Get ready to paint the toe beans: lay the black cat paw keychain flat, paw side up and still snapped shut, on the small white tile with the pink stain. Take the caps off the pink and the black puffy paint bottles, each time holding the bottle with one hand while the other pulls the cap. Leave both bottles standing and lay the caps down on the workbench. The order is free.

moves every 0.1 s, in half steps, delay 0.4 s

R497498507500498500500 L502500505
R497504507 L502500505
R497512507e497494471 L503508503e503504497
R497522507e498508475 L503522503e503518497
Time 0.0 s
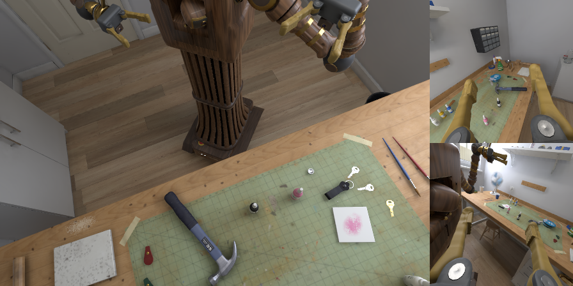C566 R424634406586506449448502414100e340613501 L534597342439507421421487560100e586665398

R497536507e498524475 L503534503e503532497
R497548507e497534472 L504546506e501544498
R497562507e497540472 L502560505e497556503
R497560507e497542472 L502560505e499556502
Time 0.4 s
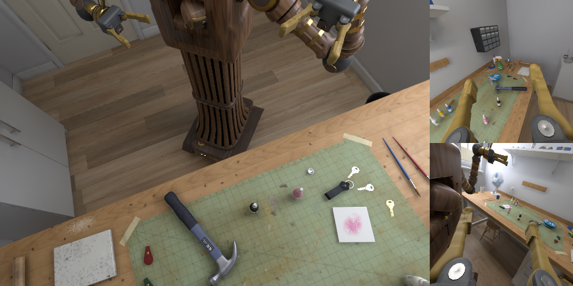C566 R424636406586506450449502414100e340613501 L534598342439507421421487560100e586666398

R497558507e496542474 L502558505e500554500
R497554507e498540475 L503554503e501550498
R497552507e498538475 L503550503e503546497
R497550507e498538475 L503550503e503546497
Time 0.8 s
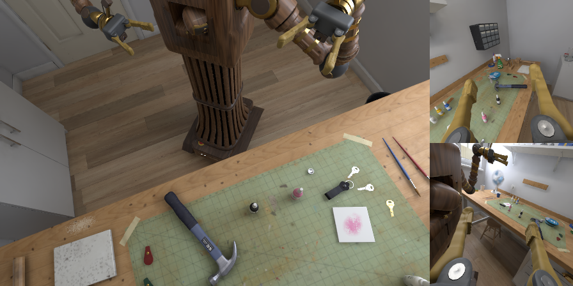C566 R424644406586506450449502414100e340621500 L534607342439507421421487560100e585673398

R499548508e499538478 L502548505e506544496
R499552508e497542477 L502552505e503548497
R499552508e497540477 L502550505e503546497
R497552507e497540477 L503550503e503548497
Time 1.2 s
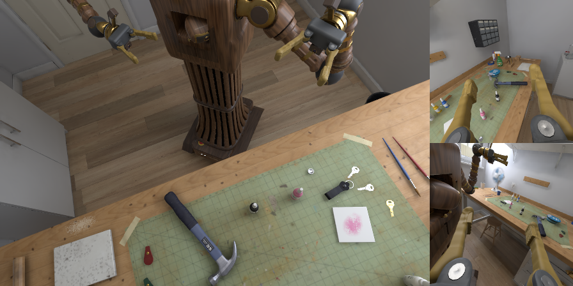C566 R424655406586506450449502414100e339632500 L534617342439507421421487560100e585685399

R498550506500502500500e499540478 L503550503e503546497
R498552506e497540477 L505552504e503548497
R499552506e497542477 L502552505e503548497
R499554508e497542477 L502552505e503550499
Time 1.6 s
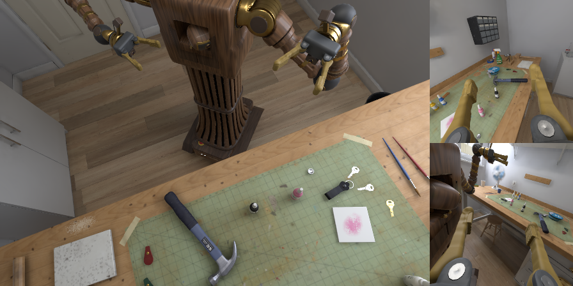C566 R424664407586506450449502414100e340641500 L534626342438507422421487560100e585694399

R499552508e499540478 L502550505e503548499
R497550507e499538478 L503550503e503546497
R497542507e500538480 L503544503e507540494
R498532506e499530482 L503532503e509528493
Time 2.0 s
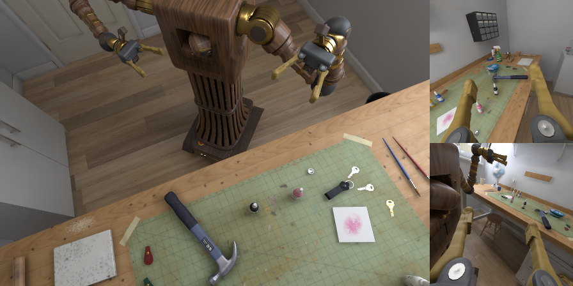C566 R424673406586506449449502414100e340650500 L534635342438507422421487560100e585703398

R497518507e500516480 L503518503
Re498500480
hold
hold
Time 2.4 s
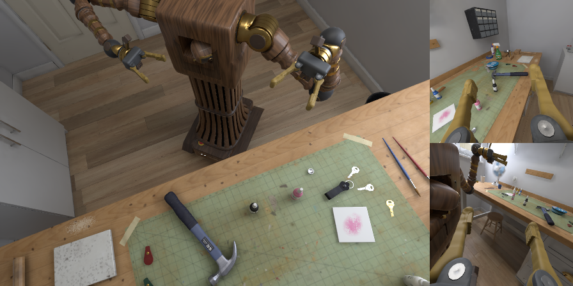C566 R424680407586506449449502414100e340657500 L534643342438507422421487560100e585710398

L502500505
hold
hold
E491500
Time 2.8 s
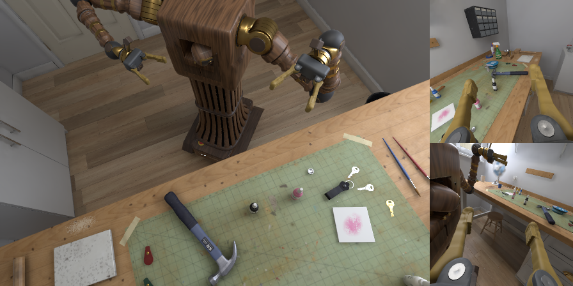C566 R424682407586506449449502414100e340660501 L534644342438507422421487560100e586712398

hold
hold
hold
hold
